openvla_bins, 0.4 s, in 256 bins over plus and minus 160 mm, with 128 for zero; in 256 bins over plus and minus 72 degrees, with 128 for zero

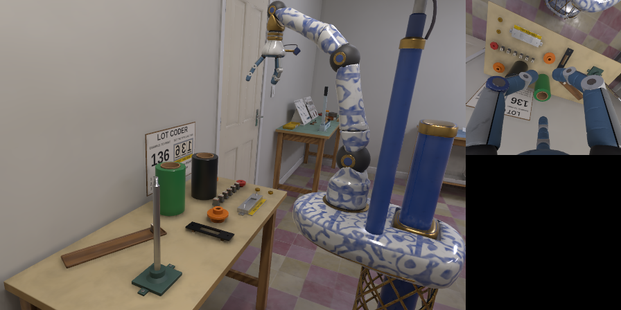R 152 -297 1222, -5 96 28, -54 21 -82, 72, tips 0 -17 147, 20 12 147, -79 46 142. Base. Camera 651, 6 -96 -28

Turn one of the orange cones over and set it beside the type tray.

128 128 128 128 128 128 129 128 128 128 128 128 128 128 128 128 128 141 128
